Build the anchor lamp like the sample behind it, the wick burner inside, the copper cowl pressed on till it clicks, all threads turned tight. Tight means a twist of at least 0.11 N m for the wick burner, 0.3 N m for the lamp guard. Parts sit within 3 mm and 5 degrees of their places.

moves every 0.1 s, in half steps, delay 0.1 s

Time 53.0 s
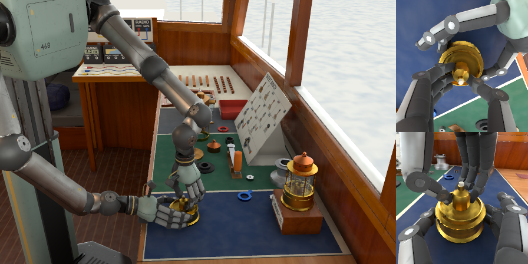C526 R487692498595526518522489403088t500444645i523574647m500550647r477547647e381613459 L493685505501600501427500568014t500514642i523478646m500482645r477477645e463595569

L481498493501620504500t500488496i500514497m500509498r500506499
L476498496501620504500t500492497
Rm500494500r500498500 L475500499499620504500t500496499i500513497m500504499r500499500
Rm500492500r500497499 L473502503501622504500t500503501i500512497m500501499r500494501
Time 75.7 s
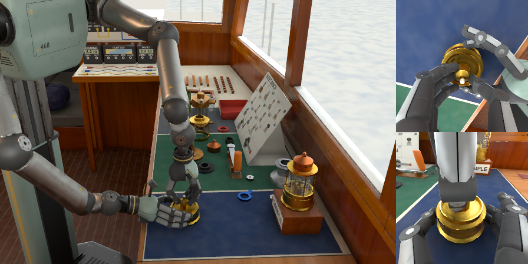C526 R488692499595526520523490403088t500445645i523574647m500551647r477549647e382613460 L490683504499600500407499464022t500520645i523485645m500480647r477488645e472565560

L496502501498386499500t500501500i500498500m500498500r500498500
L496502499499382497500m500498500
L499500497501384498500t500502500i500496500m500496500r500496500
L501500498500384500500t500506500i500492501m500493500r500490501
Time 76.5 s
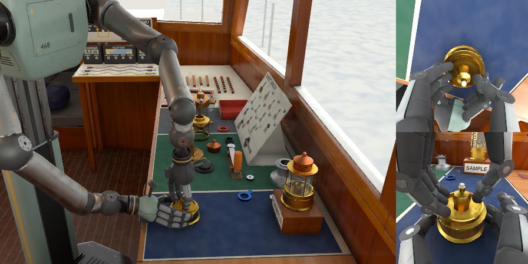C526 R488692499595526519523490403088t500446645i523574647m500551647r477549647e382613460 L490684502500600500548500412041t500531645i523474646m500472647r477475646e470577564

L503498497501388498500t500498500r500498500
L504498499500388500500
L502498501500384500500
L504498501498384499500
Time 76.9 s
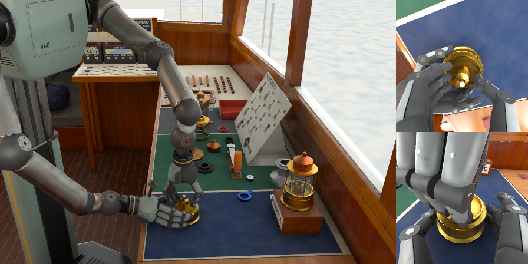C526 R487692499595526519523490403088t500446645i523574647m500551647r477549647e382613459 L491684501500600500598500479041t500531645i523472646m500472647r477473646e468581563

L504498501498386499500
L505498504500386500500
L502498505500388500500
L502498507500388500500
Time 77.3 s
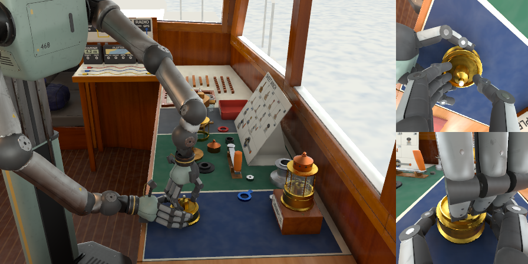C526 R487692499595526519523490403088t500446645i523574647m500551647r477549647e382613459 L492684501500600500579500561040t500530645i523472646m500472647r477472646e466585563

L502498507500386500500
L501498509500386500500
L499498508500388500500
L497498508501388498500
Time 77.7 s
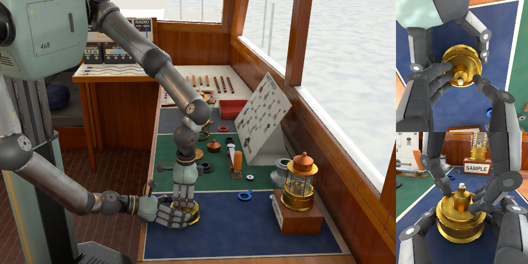C526 R487692499595526519523490403088t500446645i523574647m500551647r477549647e382613459 L493684503500600500505500600040t500530645i523472646m500472647r477472646e465589566

L495498507500386500500
L495500509500392500500
L498498506500434500500
hold
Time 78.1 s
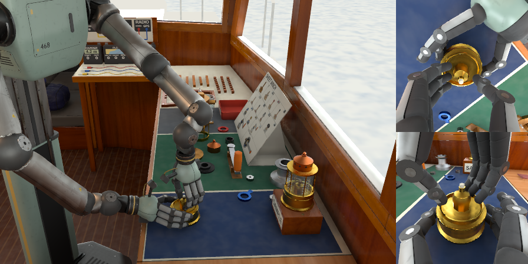C526 R487692499595526519523490403088t500446645i523574647m500551647r477549647e382613459 L492684504499600500432499574040t500530645i523472646m500472647r477472646e464593568

L497498501
hold
Lt500498500i500501500m500502500r500501500
L500496500500502500500t500494500i500505500m500505500r500505500
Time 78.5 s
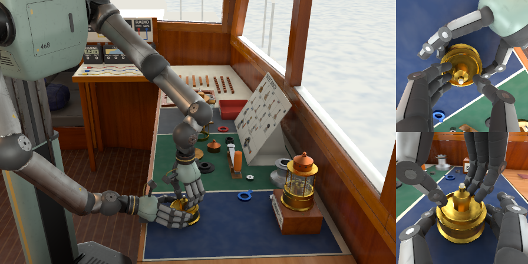C526 R487692499595526519523490403088t500446645i523574647m500551647r477549647e382613459 L492684504499600500430499571040t500530645i523472646m500472647r477472646e464594569

L501496498500504500500t500491500i500508500m500509500r500508500
L499496497500506500500t500495500i500510500m500505500r500510500
Lt500494500i500505500m500505500r500505500
L499498502500504500500t500495500i500505500m500504500r500504500
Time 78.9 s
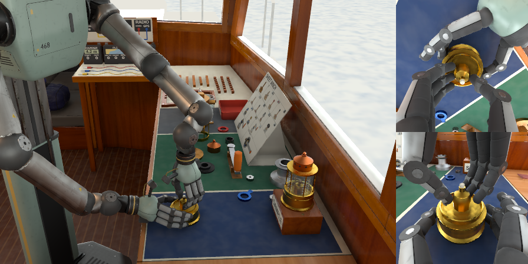C526 R487692499595526519523490403088t500446645i523574647m500551647r477549647e382613459 L492684503499600500432499573027t500524645i523480646m500479647r477480647e464593568

L499498502500506500500t500491497i500502499m500505499r500503499
L499498502500506500500t500483493i500507497m500509497r500507497
L499498502500512500500t500485494i500505498r500506498
L500498500498546499500i500505499m500510497r500505499
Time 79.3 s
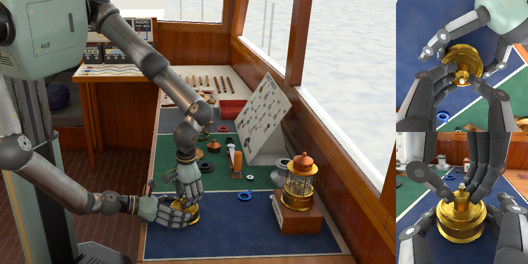C526 R487692499595526519523490403088t500446645i523574647m500551647r477549647e382613459 L492684503499600501435499576022t500520644i523484645m500480647r477485645e464593567

L501498496498582499500t500485495i500505499m500512497r500504500
L501498496500600500500t500484494i500506498m500513496r500503499
L499498496500604500500t500483493i500507498r500503499
Rr500494499 L498498495500602500500t500483493m500515495r500503499
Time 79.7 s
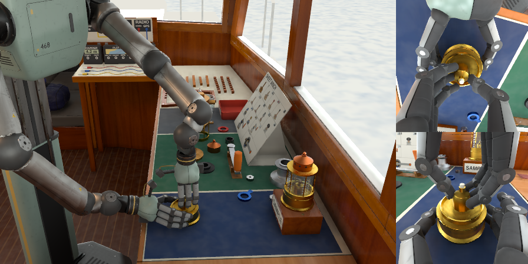C526 R487692499595526519523490403088t500446645i523574647m500551647r477550647e382613459 L493684503500600500491500600021t500518644i523484645m500479647r477490644e465590566

Rr500492499 L496498494500600500500t500485494m500514496r500501500
Rr500490499 L495498496500602500500t500486495i500506498m500513496
Rm500487500r500487499 L492498497500602500500t500488496i500505499m500512497r500498501
Rr500484499 L492498499500602500500t500491497i500503499m500509497r500497501
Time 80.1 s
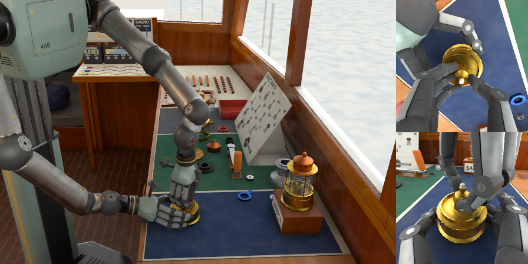C526 R488692499595526519523490403088t500446645i523574647m500552647r477550646e382613460 L493684501500600500563500578021t500518644i523484646m500479647r477491644e465587563

Rr500482499 L491498501500602500500
L490500505501602498500t500492498i500505499m500508498r500497501
L491502507501604498500t500493498m500508498
L492502510502604501500
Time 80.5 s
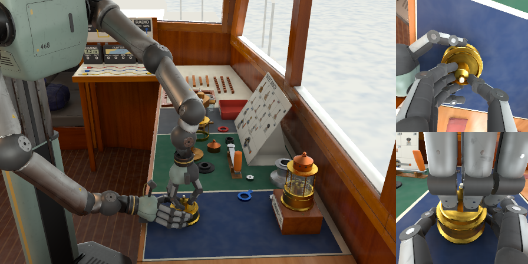C526 R487692499595526519522490403088t500446645i523574647m500551646r477549646e382613460 L491683499501600499599499512019t500518644i523483646m500481646r477488645e466584563

L494502511502604501500t500494498i500506498m500506498
L496502511502604501500t500495498i500505498m500505499r500498500e506480496
L499502515502602501500t500496499m500504499e508478496
L503502516501588498500t500497499i500505498
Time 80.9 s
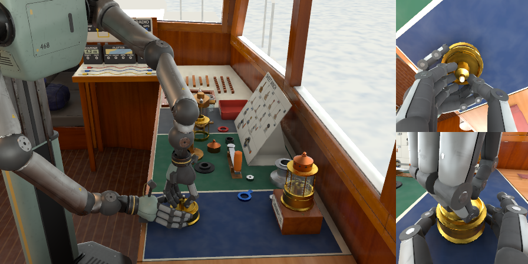C526 R487692499595526519522490403088t500446645i523574647m500551646r477549646e382614460 L489683500500600500579500439019t500519645i523483646m500481646r477487645e467581562

L502502513501576498500t500495499
L500502511500572500500t500492497m500509497r500501500
L499504510500572500500t500490497r500502500
L500502511500572500500t500489496
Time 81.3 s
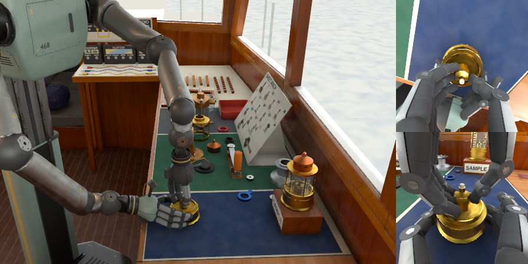C526 R487692499595526519522490403088t500446645i523574647m500551646r477549646e382613460 L489683501500600499532499405022t500520645i523486645m500480647r477486645e470577563

L503502510502564501500
L503502510503540499500i500503499m500508498
L504502508501514498500
hold
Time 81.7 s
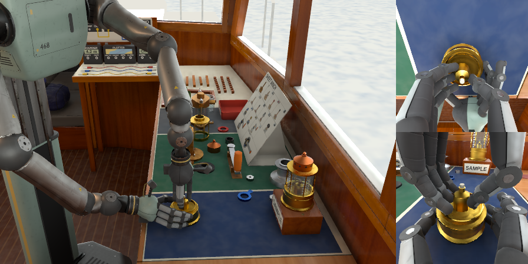C526 R487692499595526519522490403088t500446645i523574647m500551646r477549646e382614460 L489683502500600500494500400021t500520645i523485645m500481646r477488645e470574562

hold
L506502508500528500500
L507502511500554500500
L507502511501564498500
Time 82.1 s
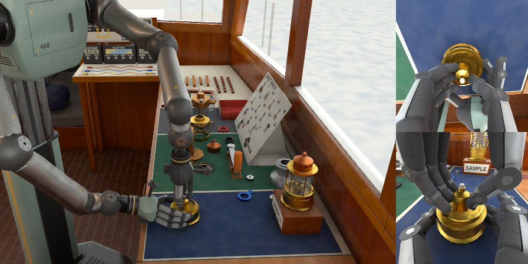C526 R488692499595526519522490403088t500446645i523574647m500551646r477549646e382614460 L489683502499600500479500402021t500520645i523485645m500481646r477488645e471574562

L507502511501560498500
L507502509500538500500
L506502506500514500500i500504499m500505499
hold
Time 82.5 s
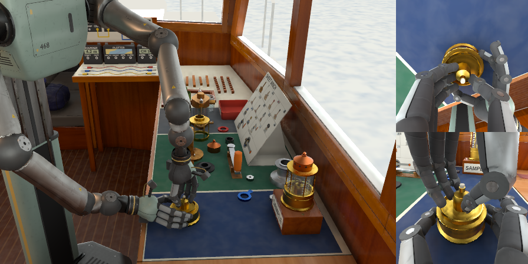C526 R488692499595526519522490403088t500446645i523574647m500551646r477549646e382614460 L489683503499600500447499415020t500520645i523485645m500482646r477488645e472571562

hold
L506502506501502498500t500483494i500508498m500509498r500504499
L506502506501506498500t500477490i500511496m500512496r500507497
L506502506501508498500
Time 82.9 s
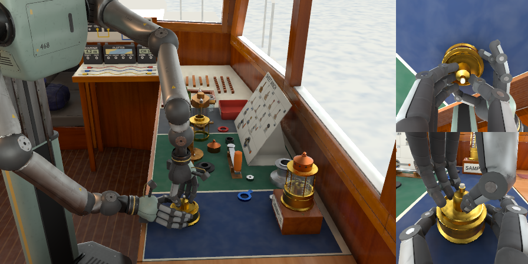C526 R488692499595526519522490403088t500446645i523574647m500551646r477549646e382614460 L489683503499600500445499416020t500520645i523485645m500482646r477489645e472571562

L506502506501512498500
L508502507500520500500t500479491m500511497r500501500
L508502507500528500500m500510497r500499501
L509502505499532497500t500480492
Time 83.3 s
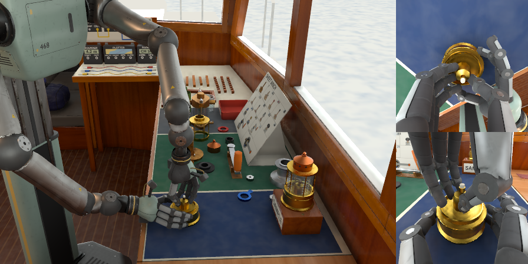C526 R488692499595526519522490403088t500446645i523574647m500551646r477549646e382614460 L489683503499600500435499424018t500519645i523485645m500483646r477494643e472570562

L509502505499532497500t500481492m500508497
L509502505501520498500t500482493m500508498
Lm500506498r500499500
Lt500483493
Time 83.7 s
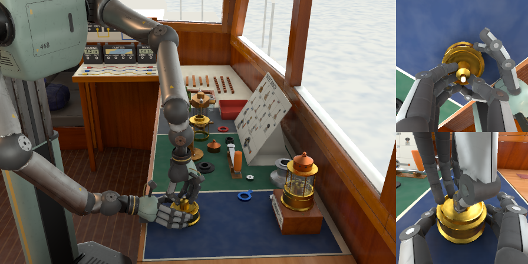C526 R488692499595526519522490403088t500446645i523574647m500551646r477549646e382614460 L489683504500600500422500437016t500519644i523484645m500485646r477493643e472568561

Lt500484494i500511497m500505499
Lt500488495i500508497m500503499
L508500503t500496499i500503499m500501500
Lt500501500i500500499m500500499
L506498502i500499500m500499500
L506494502m500499500r500499500
